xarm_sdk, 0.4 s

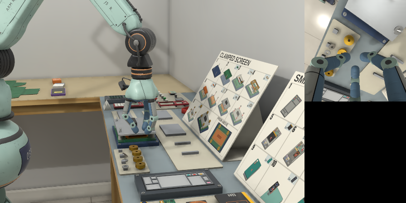R 417 -166 79, 1 1 -100, 100 4 1, 22, tips 0 -19 147, 17 9 147, -17 10 146. Base. Camera 250 -1191 410, 18 95 -24, 98 -19 -1
arm.set_servo_cartesian([417.2, -165.7, 79.1, 179.6, -0.4, 92.2])
arm.set_gripper_position(134)
arm.move_thumb(0.0, -19.3, 146.5)
arm.move_index(16.5, 9.3, 146.8)
arm.move_middle(-16.7, 9.6, 146.3)
base.move(0.0, 0.0, 0.0)

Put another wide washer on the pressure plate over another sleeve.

arm.set_servo_cartesian([372.3, -254.2, 78.5, 179.9, -0.4, 95.5])
arm.set_gripper_position(136)
arm.move_thumb(0.0, -19.1, 146.5)
arm.move_index(16.6, 9.5, 146.8)
arm.move_middle(-16.3, 9.2, 146.3)
base.move(0.0, -0.1, 0.0)
